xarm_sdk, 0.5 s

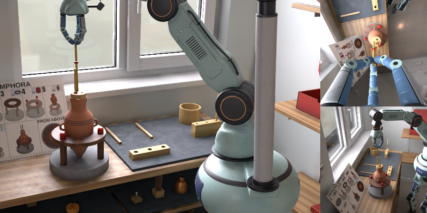R 536 -179 479, -1 1 -100, 16 99 0, 3, tips 0 -9 146, 9 5 146, -8 5 146. Base. Camera 166 1370 830, 4 -94 -35, -100 -6 4
arm.set_servo_cartesian([536.0, -178.6, 479.1, 179.8, -0.8, 170.6])
arm.set_gripper_position(17)
arm.move_thumb(0.0, -8.7, 146.2)
arm.move_index(9.2, 4.7, 146.2)
arm.move_middle(-8.0, 4.6, 146.5)
base.move(0.0, 0.0, 0.0)

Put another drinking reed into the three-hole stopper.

arm.set_servo_cartesian([533.9, -178.9, 427.6, 179.5, -0.2, 171.1])
arm.set_gripper_position(0)
arm.move_thumb(0.0, -1.0, 142.5)
arm.move_index(-1.3, -1.2, 140.4)
arm.move_middle(3.7, -0.7, 139.6)
base.move(-0.1, 0.0, 0.0)
